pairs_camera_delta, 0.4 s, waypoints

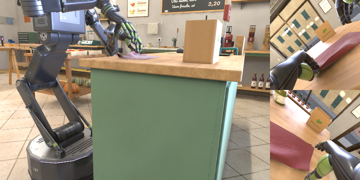R -50 -226 926, 4 98 21, 88 7 -47, 96, tips 15 -11 123, 21 105 124, 4 105 126, -13 106 121, -28 102 103. L 11 -230 1162, 41 91 -2, -78 37 51, 0, tips 16 -38 124, 22 -53 126, 4 -52 126, -14 -53 123, -30 -55 110. Camera 948, 2 -97 -23

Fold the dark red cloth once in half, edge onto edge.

R: position x=+0 y=+0 z=+0 rotation rx=+0.1 ry=+0.0 rz=+0.1 thumb thumb_x=+0 thumb_y=+0 thumb_z=+0 index index_x=+0 index_y=+0 index_z=-1 middle middle_x=+0 middle_y=+0 middle_z=+0 little little_x=-1 little_y=+2 little_z=-1 | L: position x=+0 y=-5 z=-1 rotation rx=+6.7 ry=-2.6 rz=+12.1 grip=+57 thumb thumb_x=-1 thumb_y=+27 thumb_z=+0 index index_x=-1 index_y=-29 index_z=-1 middle middle_x=+1 middle_y=-31 middle_z=-1 ring ring_x=+1 ring_y=-28 ring_z=-1 little little_x=+2 little_y=-30 little_z=-1
